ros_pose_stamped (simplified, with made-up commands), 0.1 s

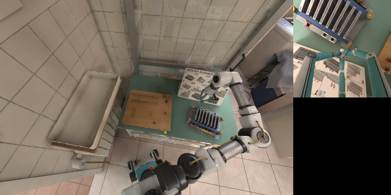R 409 -630 160, 0 0 -100, 71 70 0, 6, tips 0 -7 197, 9 4 199, -10 5 199. Base. Camera 162 -37 988, 47 -18 -86, -36 -93 -1
pose: {position: {x: 0.4092, y: -0.6303, z: 0.1596}, orientation: {x: -0.386, y: -0.923, z: 0.000, w: 0.002}}
gripper: {position: 0.0063}
thumb: {thumb_x: 0.0000, thumb_y: -0.0073, thumb_z: 0.1973}
index: {index_x: 0.0089, index_y: 0.0044, index_z: 0.1986}
middle: {middle_x: -0.0102, middle_y: 0.0051, middle_z: 0.1986}
base: {forward: 0.0000, left: 0.0000, turn_left: 0.000}

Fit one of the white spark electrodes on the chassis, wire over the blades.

pose: {position: {x: 0.3720, y: -0.6651, z: 0.1231}, orientation: {x: -0.402, y: -0.916, z: 0.000, w: 0.003}}
gripper: {position: 0.0117}
thumb: {thumb_x: 0.0000, thumb_y: 0.0055, thumb_z: 0.1926}
index: {index_x: -0.0150, index_y: -0.0068, index_z: 0.1876}
middle: {middle_x: 0.0138, middle_y: -0.0059, middle_z: 0.1876}
base: {forward: 0.0001, left: 0.0000, turn_left: 0.000}
